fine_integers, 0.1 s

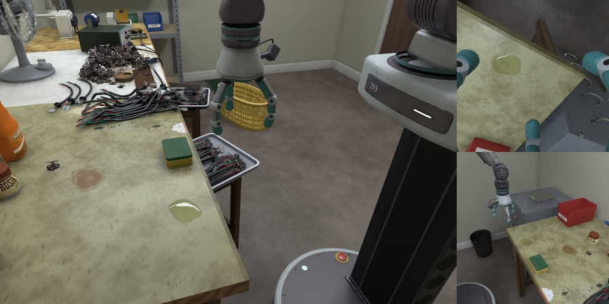R 401 -49 205, -1 0 -100, 0 100 0, 91, tips 0 -54 124, 44 26 124, -44 26 124. Camera 568 420 454, -25 -80 -54, -96 29 1
40149,-4866,20484,-65,-31350,2,9092,0,-5423,12360,4418,2551,12415,-4437,2562,12416

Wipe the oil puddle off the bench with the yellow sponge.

41764,-11302,18751,-137,-31372,34,10150,0,-5730,12266,4952,2859,12295,-4973,2871,12295
